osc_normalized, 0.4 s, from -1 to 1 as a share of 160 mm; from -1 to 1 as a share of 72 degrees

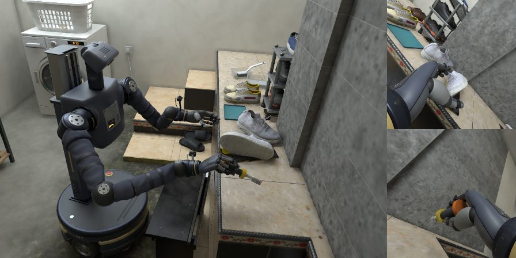R 758 -153 825, 93 9 -34, 34 2 94, 18, tips 16 29 125, 23 63 126, 7 60 125, -10 41 61, -21 40 56. L 580 188 817, 90 -40 -17, -41 -91 -1, 86, tips 15 4 124, 21 -97 126, 4 -97 125, -12 -97 121, -28 -97 106. Base. Camera 827 -1069 1564, -22 82 -53, 95 30 6

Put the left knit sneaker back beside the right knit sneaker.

[0.092, 0.186, -0.151, -0.365, -0.059, 0.061, 0.94, 0.000, 0.000, 0.000, 0.000, 0.000, 0.000, 0.000, 0.000, 0.000, 0.000, 0.000, 0.000, 0.000, 0.000, 0.000, -0.061, 0.048, 0.102, 0.021, 0.048, -0.172, -0.79, 0.000, 0.000, 0.000, 0.000, 0.000, 0.000, 0.000, 0.000, 0.000, 0.000, 0.000, 0.000, 0.000, 0.000, 0.000, 0.000, 0.000, 0.000]
